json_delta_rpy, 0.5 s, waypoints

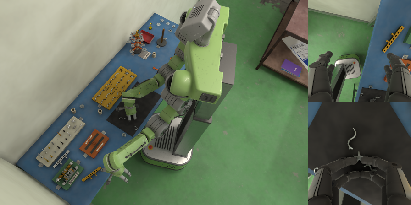R 321 117 -1, -6 -3 -100, 44 -90 0, 7, tips 18 -12 131, 18 11 131, -18 8 131, -18 -7 131. L 297 532 129, 0 0 -100, 98 -18 0, 126, tips 18 74 147, 18 -74 147, -18 -74 147, -18 74 147. Base. Camera 150 791 1505, 2 -47 -88, -97 -21 9

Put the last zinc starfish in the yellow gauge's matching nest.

{"right": {"position": {"x": -0.3, "y": 0.2, "z": 3.5}, "rotation": {"roll": -0.1, "pitch": -0.1, "yaw": -0.3}, "grip": 0.00, "thumb": {"thumb_x": 0.0, "thumb_y": 4.4, "thumb_z": -2.3}, "index": {"index_x": 0.0, "index_y": -7.8, "index_z": -3.1}, "middle": {"middle_x": 0.0, "middle_y": -4.7, "middle_z": -2.7}, "ring": {"ring_x": 0.0, "ring_y": 4.7, "ring_z": -2.7}}, "left": {"position": {"x": -0.1, "y": 0.4, "z": -0.2}}, "base": {"forward": -0.6, "left": 0.3, "turn_left": 0.0}}
